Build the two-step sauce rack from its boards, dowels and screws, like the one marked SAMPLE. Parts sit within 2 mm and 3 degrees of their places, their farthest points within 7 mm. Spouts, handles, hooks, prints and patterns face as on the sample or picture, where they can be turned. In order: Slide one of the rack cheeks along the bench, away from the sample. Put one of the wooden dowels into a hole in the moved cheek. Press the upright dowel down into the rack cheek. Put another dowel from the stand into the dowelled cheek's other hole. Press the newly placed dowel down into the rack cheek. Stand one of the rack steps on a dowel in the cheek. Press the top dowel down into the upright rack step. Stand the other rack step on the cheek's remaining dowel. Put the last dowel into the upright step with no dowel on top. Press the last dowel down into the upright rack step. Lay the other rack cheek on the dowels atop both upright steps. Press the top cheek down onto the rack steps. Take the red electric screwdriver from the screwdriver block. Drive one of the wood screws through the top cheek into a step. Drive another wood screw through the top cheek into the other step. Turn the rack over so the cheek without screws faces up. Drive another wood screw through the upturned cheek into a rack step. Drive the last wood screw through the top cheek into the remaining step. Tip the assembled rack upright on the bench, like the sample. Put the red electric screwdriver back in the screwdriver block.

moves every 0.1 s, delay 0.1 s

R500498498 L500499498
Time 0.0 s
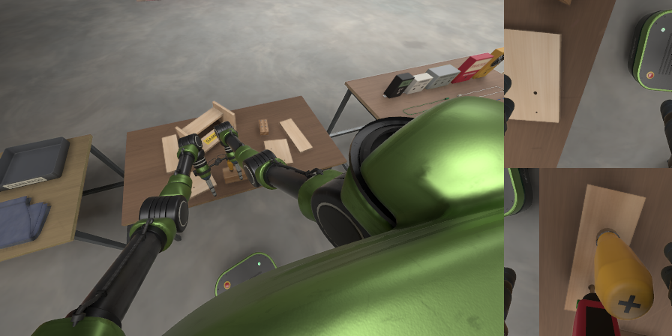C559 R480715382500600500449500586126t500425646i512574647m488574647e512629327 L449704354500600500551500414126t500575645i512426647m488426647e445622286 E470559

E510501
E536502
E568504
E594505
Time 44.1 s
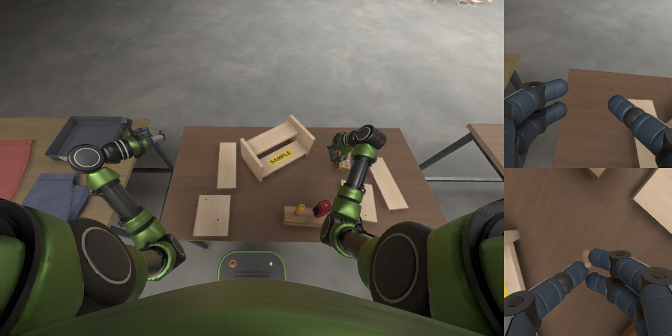C560 R600683368505600503554500416000t500492646i512509647m488505645e573649276 L411632363500551586600500500036t500527646i512474647m488474647e437654260 E500560

hold
hold
R495499497500499500500
R488500494501497500500
R475501488501494500500
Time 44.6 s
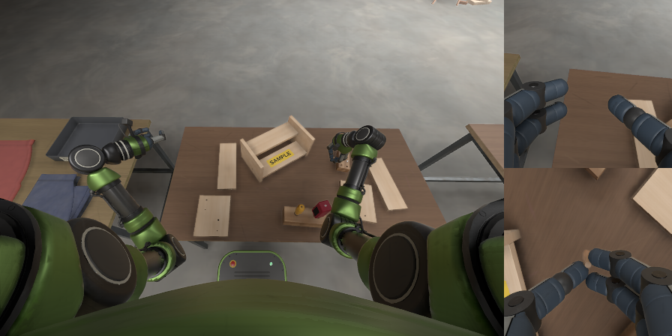C560 R599683368505600503554500416000t500492646i512509647m488505645e572649275 L411632363500551586600500500036t500527646i512474647m488474647e436654259 E500560

R462503483501491501500
R449504477501489501500
R440505474501487501500
R435505472502485502500
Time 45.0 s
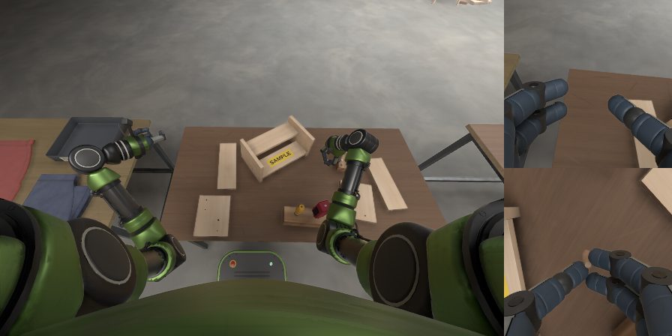C560 R588684363504600504562501421000t500492646i512509647m488505645e566652267 L411632363500551586600500500036t500527646i512474647m488474647e436654259 E500560

R432505472502483502500
R431505472502482502500
R431505473502482502500
R430505475501481502500
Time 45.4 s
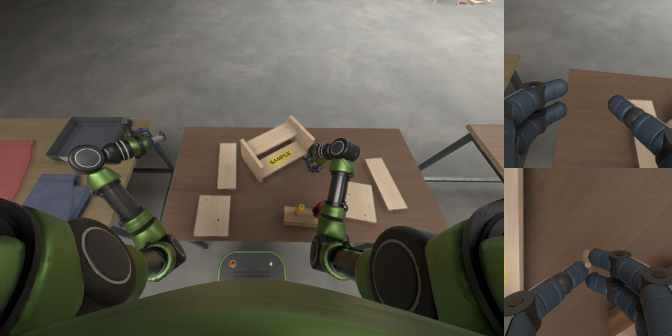C560 R567685355502600507575503433000t500492646i512509647m488505645e561655257 L411632363500551586600500500036t500527646i512474647m488474647e437654260 E500560

R430505477501480503500
R429505479501479503500
R429505481501478503500
R429506483501478503500
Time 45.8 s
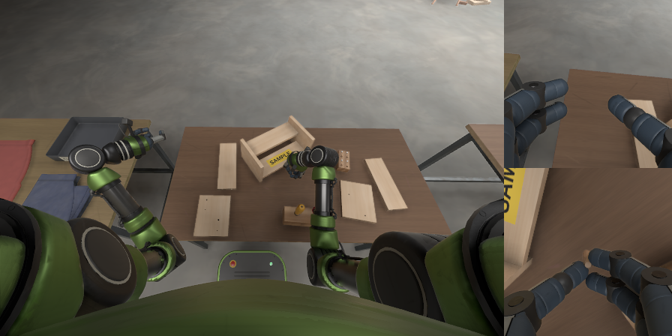C560 R542687348498600508588506454000t500492646i512509647m488505645e559655251 L411632363500551586600500500036t500527646i512474647m488474647e437654260 E500560

R428508485501479503500
R428510486501480503500
R428512487501481503500
R429514487501482503500
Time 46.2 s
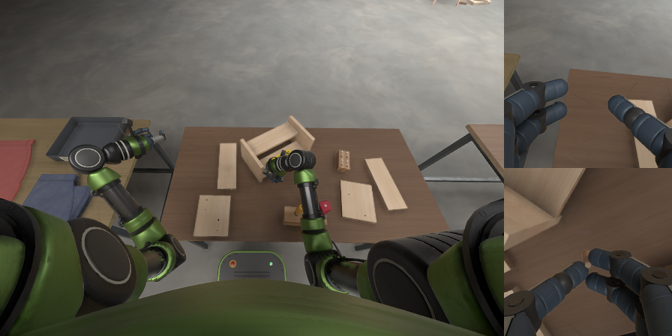C560 R522690344494599508596508472000t500492646i512509647m488505645e557655252 L411632363500551586600500500036t500527646i512474647m488474647e437654260 E500560

R429516487500483503500 L501499499
R429517487500484503500
R430518486500485503500
R431519485500486503500
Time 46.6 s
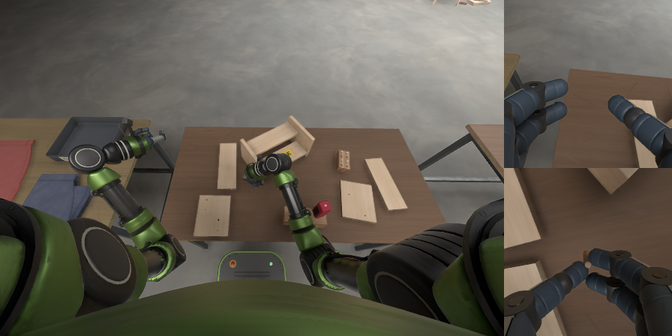C560 R499695340491599507599510490000t500492646i512509647m488505645e554655256 L411632363500551586600500500036t500527646i512474647m488474647e437654260 E500560

R431520484500488503500
R431520484501488502500
R431521484501489502500
R431521484501489502500
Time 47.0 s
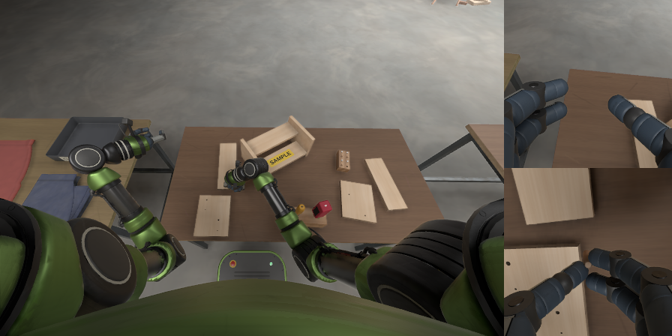C560 R477701336488599506599512504000t500492646i512509647m488505645e548653261 L411632363500551586600500500036t500527646i512474647m488474647e437654260 E500560

R433521483500490503500
R437520484500490503500
R444517485500491502500
R457513489500493502500
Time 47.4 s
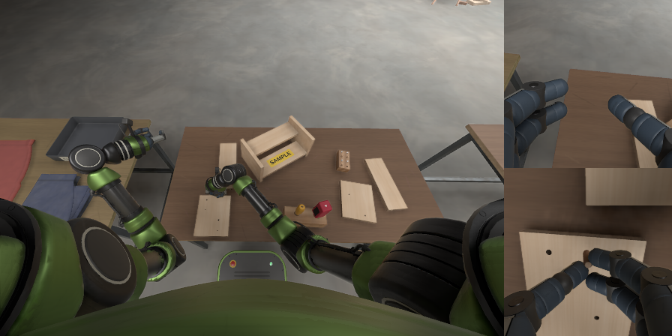C560 R456708331485599505598514515000t500492646i512509647m488505645e538650267 L411632363500551586600500500036t500527646i512474647m488474647e437654260 E500560

R470509492
R484505495
R492501497500499501500
R498500498
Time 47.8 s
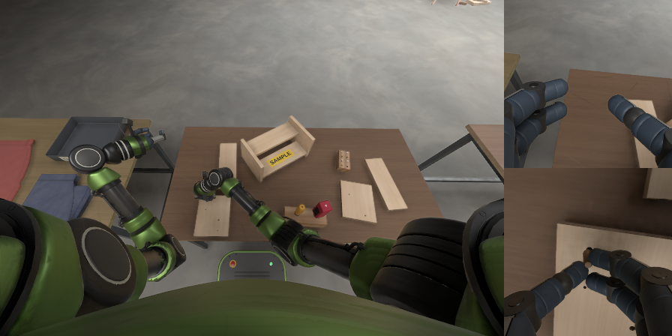C560 R446711328484599504597515520000t500492646i512509647m488505645e534649270 L412632363500551586600500500036t500527646i512474647m488474647e437654260 E500560

hold
hold
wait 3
R503499500
hold
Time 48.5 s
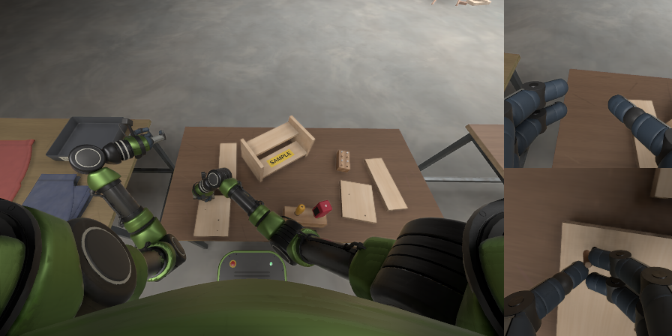C560 R446711328484599504597515520000t500492646i512509647m488505645e534649270 L411632363500551586600500500036t500527646i512474647m488474647e437654260 E500560

hold
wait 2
R501500499
hold
R501501499
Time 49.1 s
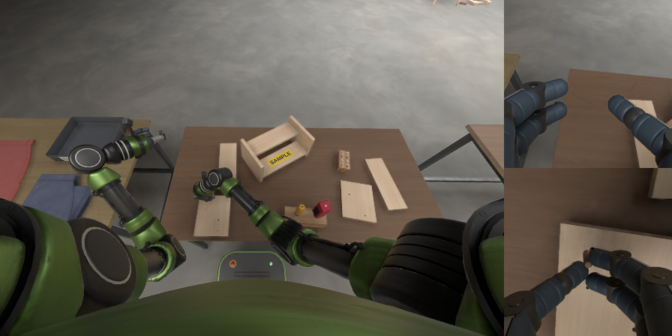C560 R447712328484599504597515520000t500492646i512509647m488505645e534649270 L411632363500551586600500500036t500527646i512474647m488474647e437654260 E500560

R501501499
R500502499499500501500
R500502499
R500502499
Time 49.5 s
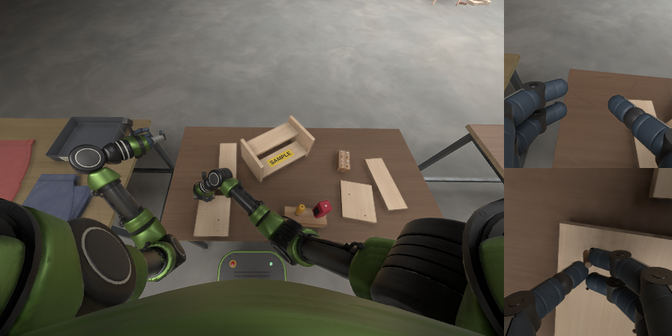C560 R447712328484599503597516520000t500492646i512509647m488505645e534648270 L411632363500551586600500500036t500527646i512474647m488474647e437654260 E500560

R500502499
R500502499
R500503499
R500503498
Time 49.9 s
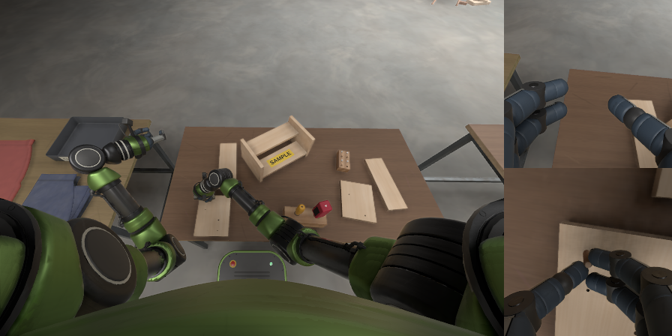C560 R446713328483599503597516520000t500492646i512509647m488505645e534648270 L411632363500551586600500500036t500527646i512474647m488474647e437654260 E500560

R501504498
R501504498
R501504499
hold
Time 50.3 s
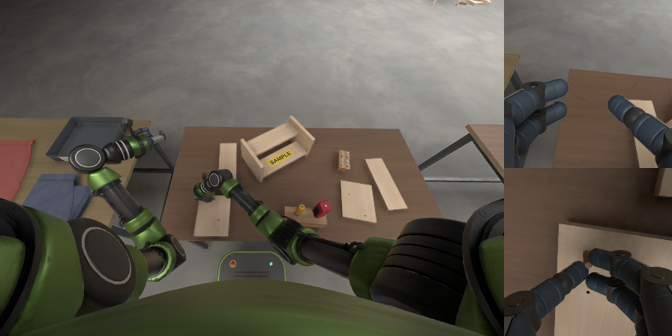C560 R446714328483599503597516520000t500492646i512509647m488505645e533648270 L411632363500551586600500500036t500527646i512474647m488474647e437654260 E500560

R501503499t500502499i500496499
Rt500499500i500501500m500501500
Rt500494501i500507501m500506501
Rt500491501i500509501m500509501
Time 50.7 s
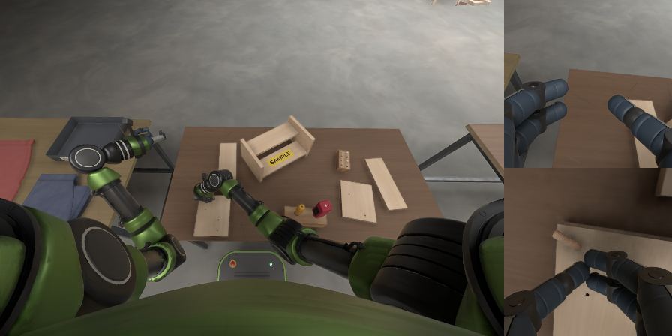C560 R446715328483599503597516520000t500492645i512507646m488506646e533648270 L411632363500551586600500500036t500527646i512474647m488474647e437654260 E500560

Rt500493500m500508501
hold
hold
hold
R501498499
